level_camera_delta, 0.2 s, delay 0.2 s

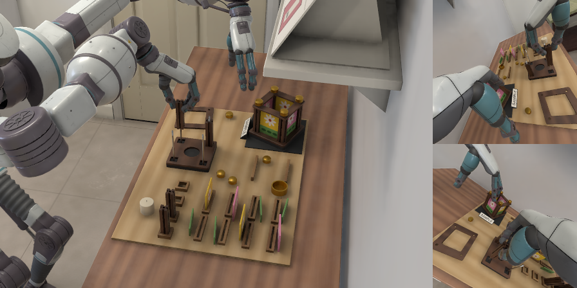R -102 952 1381, 2 100 2, 99 -2 -14, 13, tips 21 40 153, 33 74 155, 9 74 155. L 71 947 1537, -1 100 -1, -28 1 96, 119, tips 21 14 152, 30 -130 154, 6 -130 154. Base. Camera 1114, 0 62 78, 100 0 0

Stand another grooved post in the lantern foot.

R500546500500500500487t502520494i498490496m500491496 L500500500 B500500500
